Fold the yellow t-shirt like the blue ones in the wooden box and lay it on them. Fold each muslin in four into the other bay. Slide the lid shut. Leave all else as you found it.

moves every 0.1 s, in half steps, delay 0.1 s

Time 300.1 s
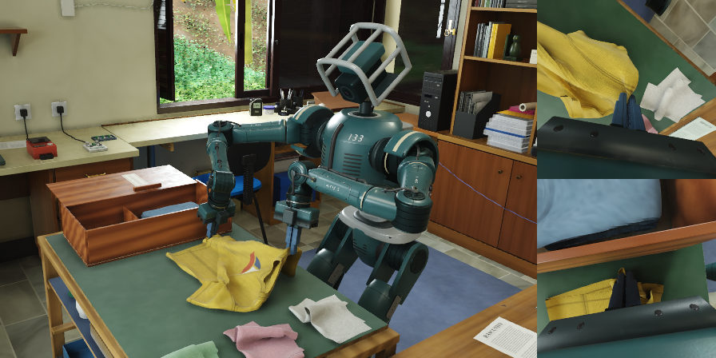C519 R464685639481594529581498558002e466615695 L523663569490598486582500443003e589616532

Re500496496
hold
hold
hold
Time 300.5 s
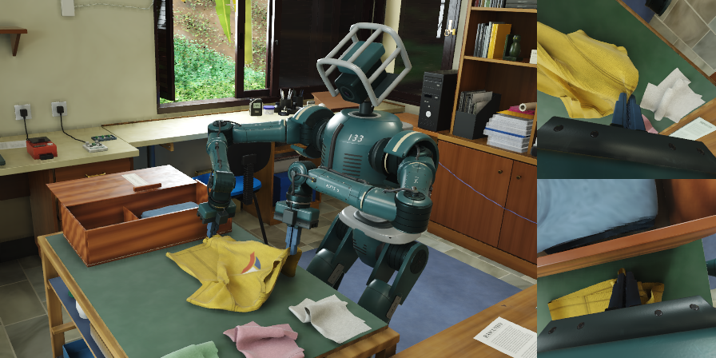C519 R464685639481594529582498558002e466615695 L523663569490598486582500443003e589616532

hold
L498506499
R501498498 L492514503
R500500500 L487526507
R500502500 L482534509
R500502500499500502500 L478540512
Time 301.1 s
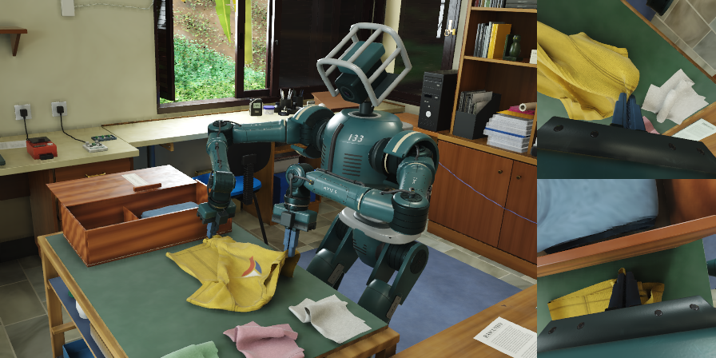C519 R464685639481594529582498558002e466615695 L521667570490598486582500443003e586618533

R500504500 L476542512500500500500
R500504500 L476544512
R498506499 L476542512
R498506499 L476540512
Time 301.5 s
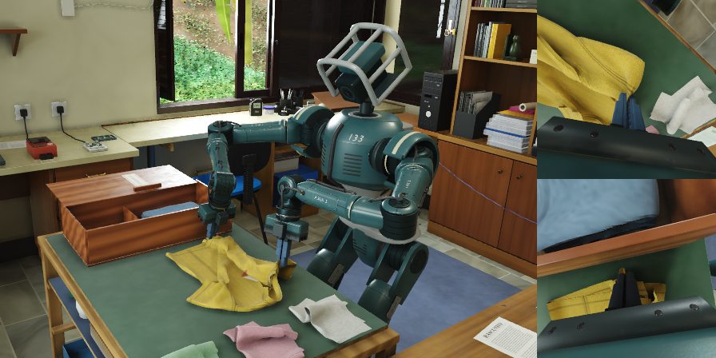C519 R464686639481594529582499558002e466616695 L516676573490598486582500443003e581623535

R500504500497500501500 L478536512
R500504500 L484528510
L490518506
L494510504
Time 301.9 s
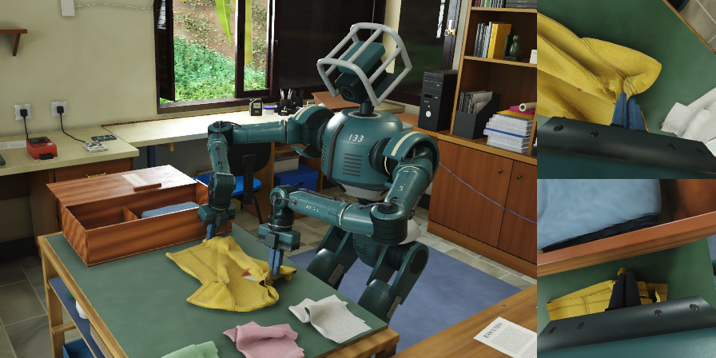C519 R463687639480594528581500558002e466616696 L512683575490598486582500443003e577627538

hold
R499500502 L500500500
hold
hold
hold
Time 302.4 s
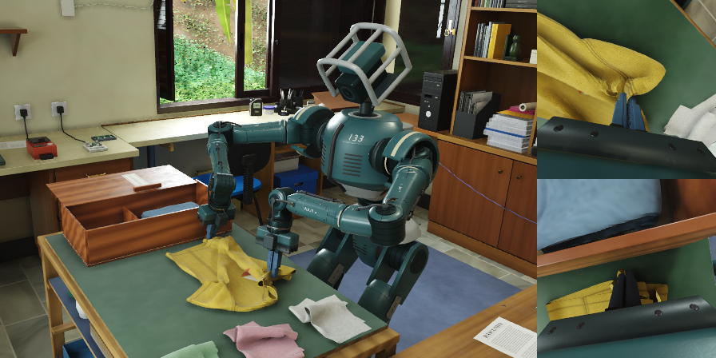C519 R463687639480594528581500558002e466616696 L511684575490598486582500443003e577627538

R502480496
hold
R501492498
hold
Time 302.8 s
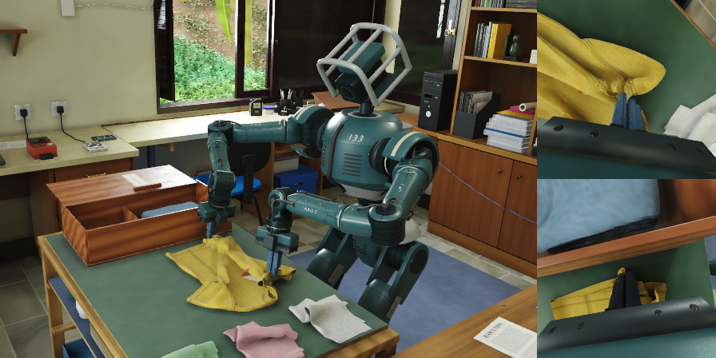C519 R463685639480594528582500558002e466615696 L511684575490598486582500443003e577627538

hold
R499516502500500500528 L500500500500500500527
hold
hold
hold
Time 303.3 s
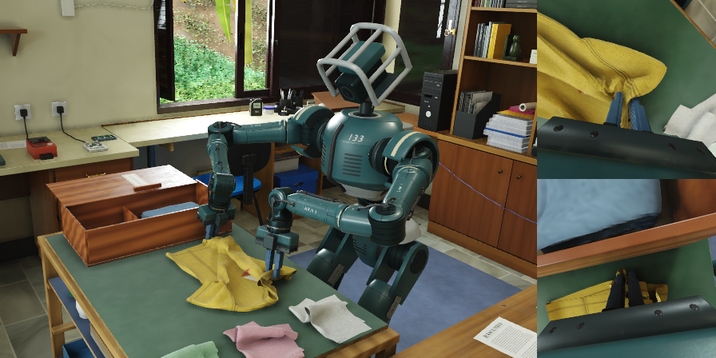C519 R463687639480594528581500558016e466616696 L511684575490598486582500443024e577627538

hold
hold
hold
hold
R502492496 L499486502500504500500
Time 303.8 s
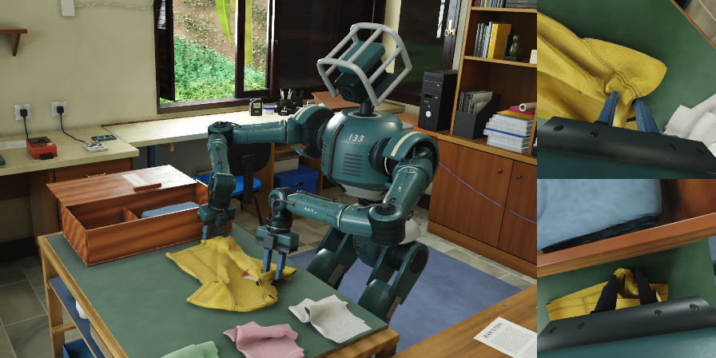C519 R463687639480594528582500558030e466616696 L511684575490598486582500443030e577627538

R505482494 L498470504500508500500
R509458487500502500500 L496452507500514500500
R510438485 L493444510500520500500
R511432488 L491444513500526500500
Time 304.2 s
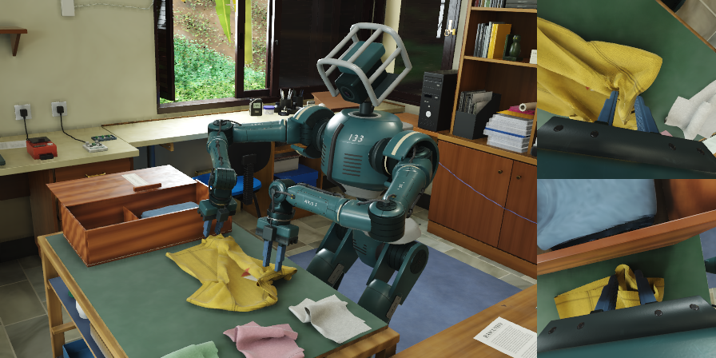C519 R464681637480594528582500557030e466614695 L511677576489598486578500437030e577624537

R508436493 L490450515500528500500
R503442499 L488458519499530502500
R500448504499500497500e500470513 L486462520499532502500
R501454507496500496500 L485468521499534502500
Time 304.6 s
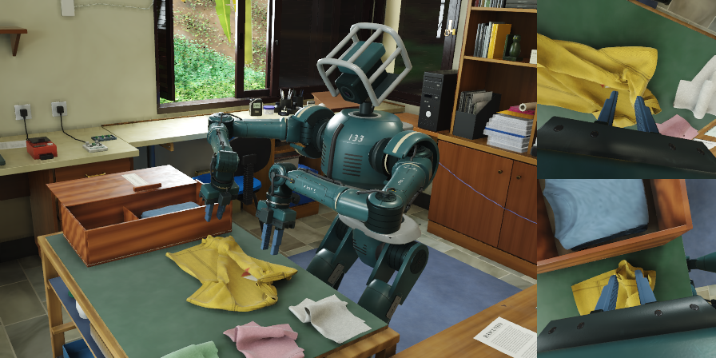C519 R466666636481594527582500557030e465607695 L508665580485598489560500420030e574618538

R502456510496500496500 L482470522498534504500e486480506
R504460511495500497500 L481474524498534504500e486478506
R503466513495500497500 L482478527497534505500
R502474514494500495500 L482484527497536505500
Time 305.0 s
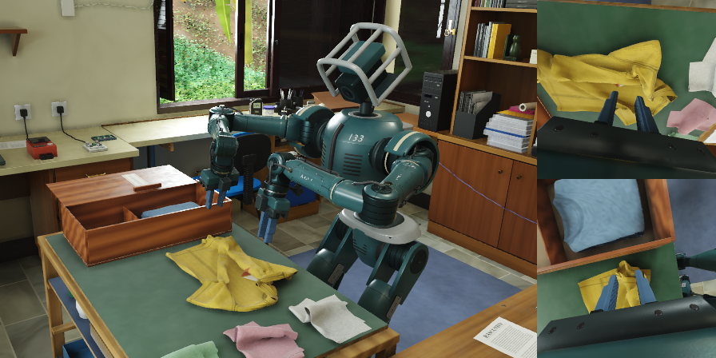C519 R466658638483596524582500557030e466603699 L505660585481598492540500408030e571615539

R502478514494500495500 L479486528497536505500
R502486519494500495500 L479492528498534504500
R500490522494500495500 L480498526500534504500
R498492530494500495500 L479500528500534504500
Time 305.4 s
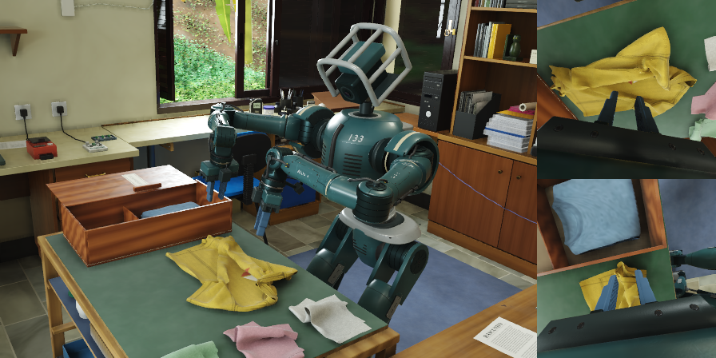C519 R466654642487597519582500557030e466602707 L500658592475597497511500401030e568614541

R496492538493500496500 L478500527499534506500
R493494546493500496500 L477500529501534507500
R493494550494500495500 L477500529502532505500
R493496555492500494500 L476500530502532505500
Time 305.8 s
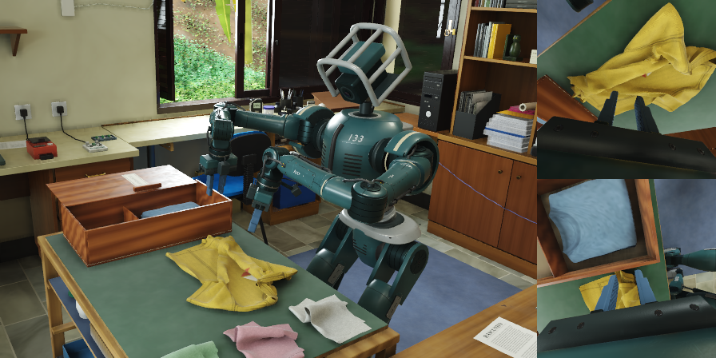C519 R465652650490598514582500558030e467603716 L496658597471596503489500401030e565615543

R493496555492500494500 L474502529501534507500
R494498553494500495500 L473502531501534507500
R493500550496500496500 L472500533502534505500
R492500547496500496500 L471502535502534505500
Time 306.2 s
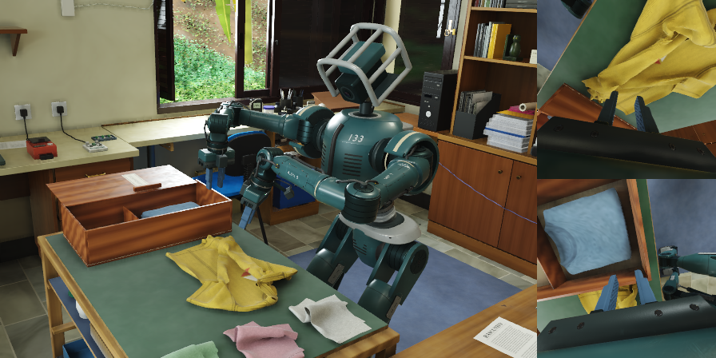C519 R464652663494600508582500558030e473605733 L489658604469594513461500408030e561617546

R494502544496500496500 L470504537504534506500
R495504540495500497500 L470508537504534504500e475504523
R495508538495500497503 L468512537503532504503
R495512538496500496500 L464516540502532505500
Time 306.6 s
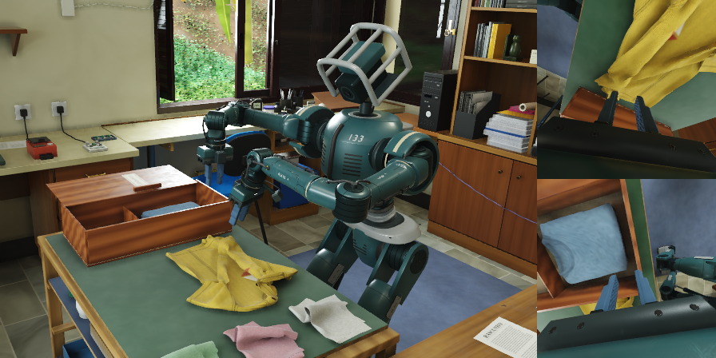C519 R463653672497600504582500558030e479607743 L483659613470593523439500420031e556618551

R495514538496500496505 L466522541504534504504
R496514534 L467520539504532504500
R496512530496500498500 L469518534503526504500
R497510523 L477516529503520504500
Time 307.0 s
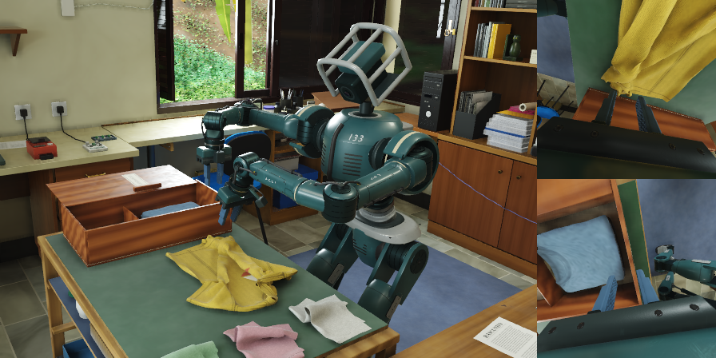C519 R462655679499600501582500558035e483608749 L476663620473591531424500435035e551621557

R498508517 L483512521504516502500
R500504509 L490506511502508501500
hold
hold
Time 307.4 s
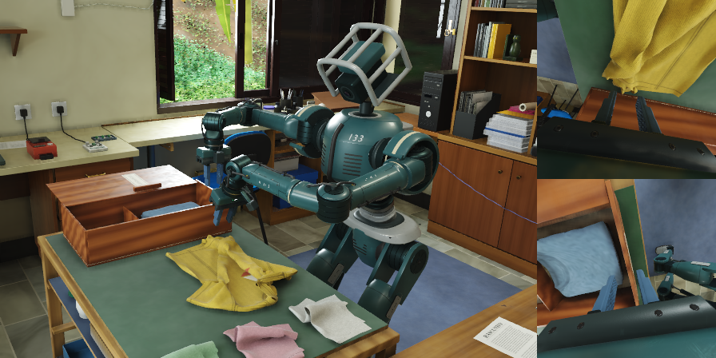C519 R462656682500600500582500558035e486609752 L473666624475591535418500442035e548623561

hold
R502508501500500500497
R504518502498500499492
R504526500
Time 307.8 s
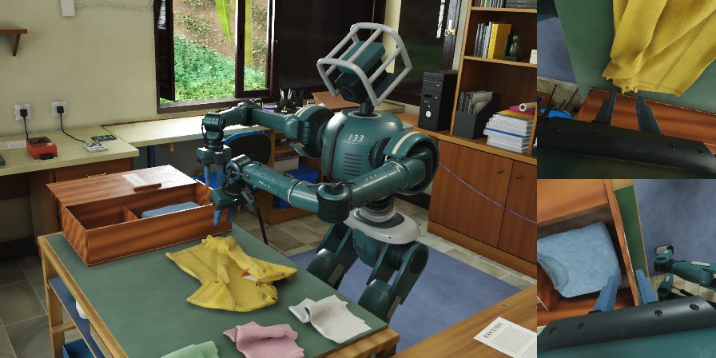C519 R462658682500600500582500558027e487609753 L473665624475591534419500442035e548623561

R504532500500500500497
R504540502
R502544501
R500542500
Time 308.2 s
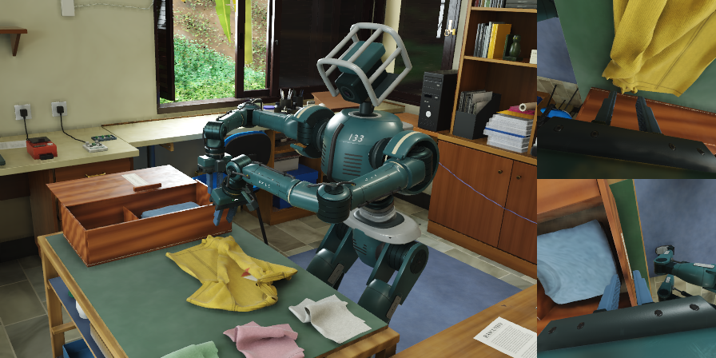C519 R463665682500600500582500558024e487610753 L473665624475591534419500442035e548623561

R498538499
R500530500
R500520500500500500497
R500510500500500500497
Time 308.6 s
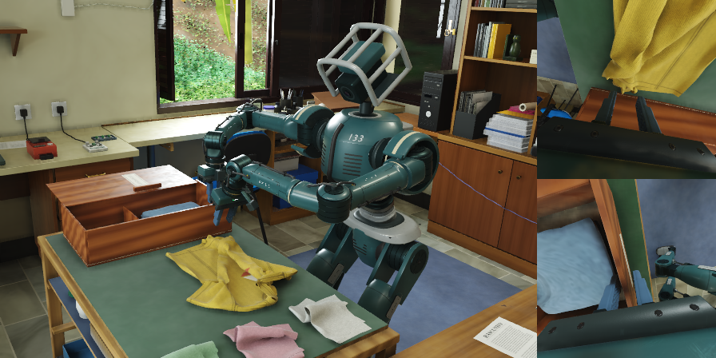C519 R463673682500600500582500558022e487611753 L473665624475591534419500442035e548623561

hold
hold
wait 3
R500500500500500500496
hold
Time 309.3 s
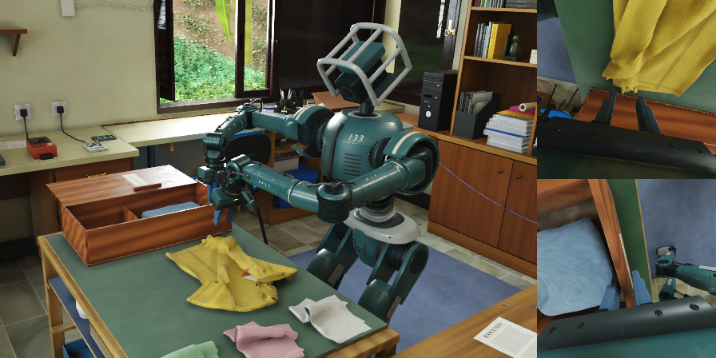C519 R463674682500600500582500558021e487611753 L473665624475591534419500442035e548623561

R500500500500500500496
hold
R500500500500500500497
hold
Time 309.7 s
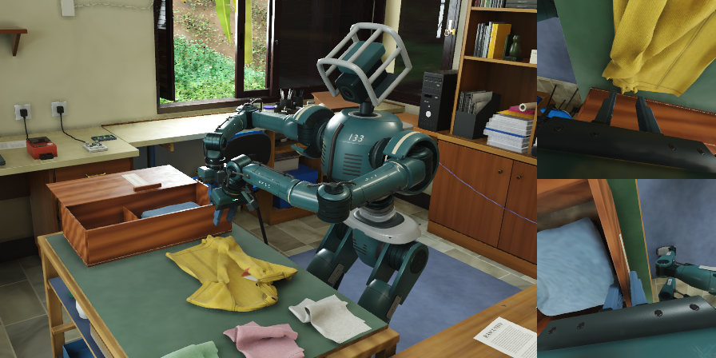C519 R463674682500600500582500558013e487611753 L473665624475591534419500442035e548623561

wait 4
R500500500500500500503
R500500500500500500503
R500500500500500500497
hold
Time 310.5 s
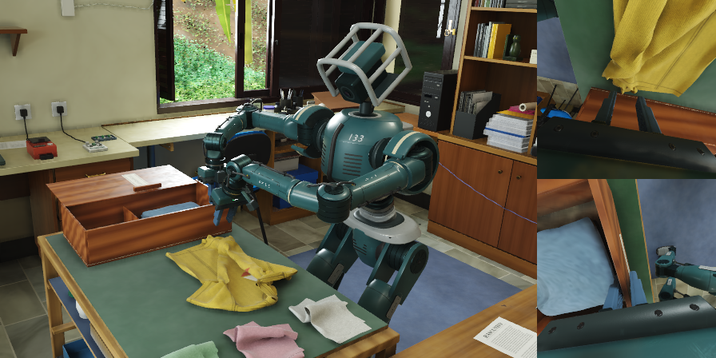C519 R463674682500600500582500558009e487611753 L473665624475591534419500442035e548623561

hold
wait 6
R500500500500500500500
hold
hold
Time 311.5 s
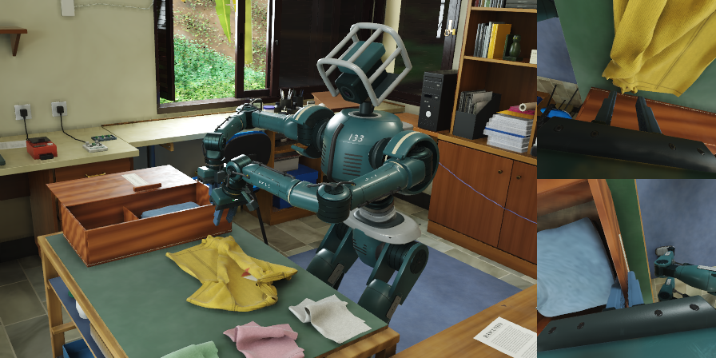C519 R463674682501600501582498557007e486611752 L473665624475591534419500442035e548623561

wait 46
R500498500
R500496500
R500492500
R500488500
R500484500
R499482497
R499482497500500500500
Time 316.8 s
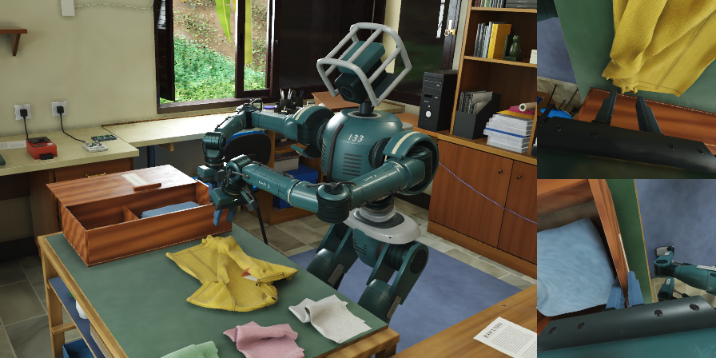C519 R463672682502600501582498557007e486611752 L473666624475591534419500442035e548623561

R498482499
R498482499500500500500
R498484499501500498500
R499482497
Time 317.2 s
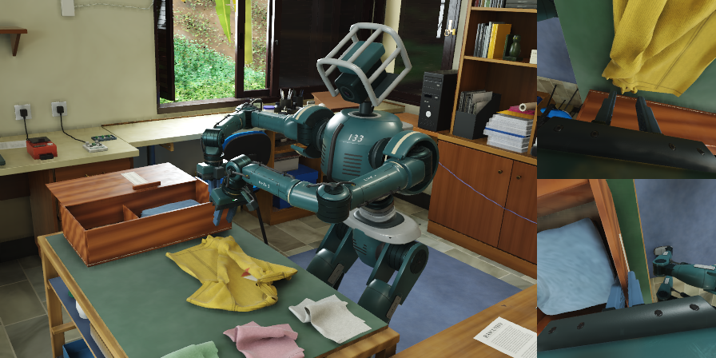C519 R462669682503600502582496558007e485611751 L473665624475591534419500442035e548623561

hold
hold
hold
R500496500
R500500500498500504500
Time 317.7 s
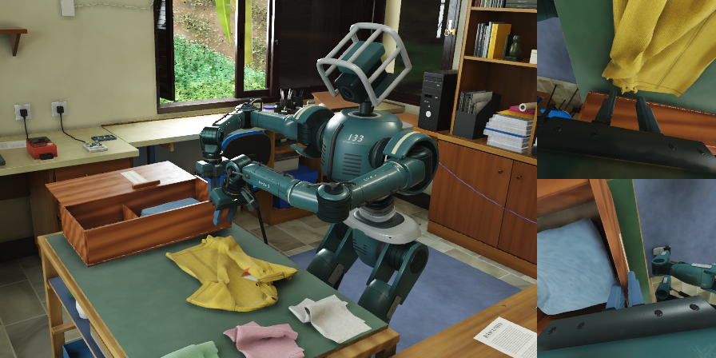C519 R462668682504600503582495557007e485611751 L473666624475591534419500442035e548623561

R500504500
R500506500496500503500
R500508500496500504500
R500514500498500504493
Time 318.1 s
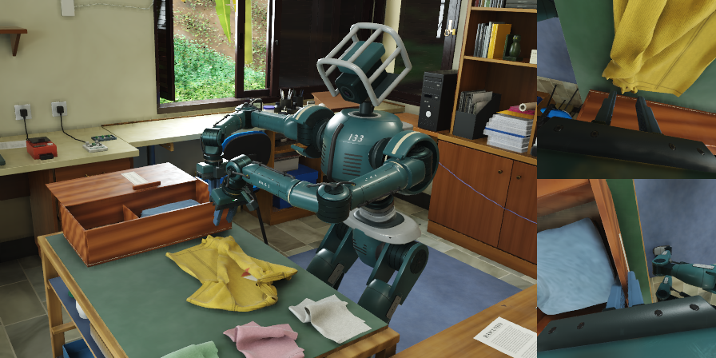C519 R463670682503600501582497557007e486611752 L473665624475591534419500442035e548623561

hold
R500504500499500502500
R502504501499500502500
R500504500
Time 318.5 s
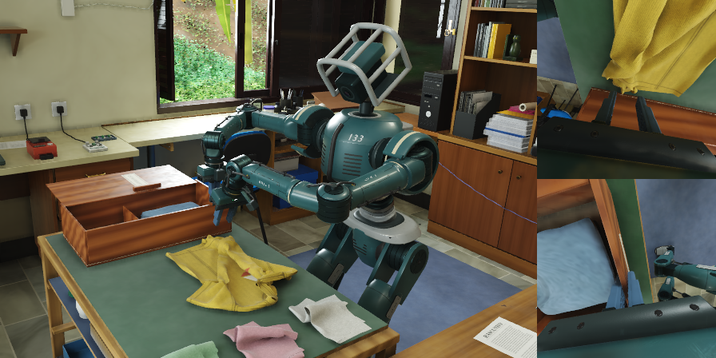C519 R463672682502600501582498557007e486611752 L473665624475591534419500442035e548623561

hold
L500500500
hold
hold
R500496500500500500500
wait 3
R500500500500500500523
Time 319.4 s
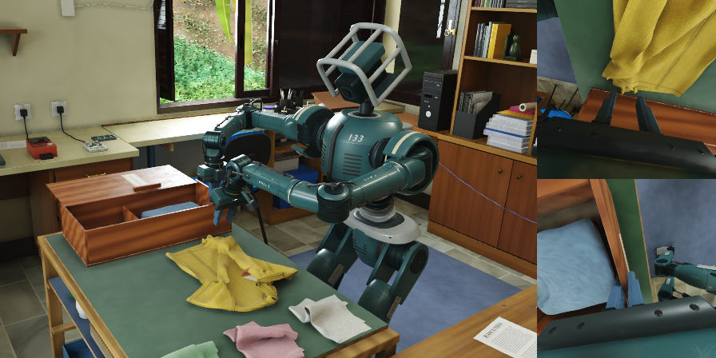C519 R463672682502600501582498557007e486611752 L473665624475591534419500442035e548623561

hold
hold
hold
hold
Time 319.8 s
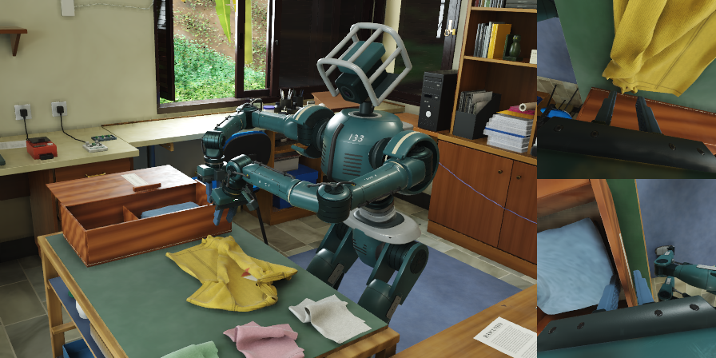C519 R463672682501600500582499557030e486611752 L473665624475591534419500442035e548623561

hold
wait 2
R500486500499500502500
R502466501
R502444501499500502500
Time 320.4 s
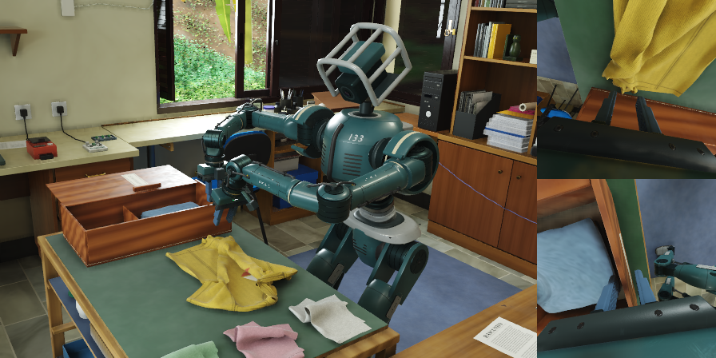C519 R463669682501600500582499557030e487611753 L473665624475591534419500442035e548623561

R502436501499500502500
R502450505
R506470514500498500500 L499500502
R521488542500494500500 L495504506498502499500
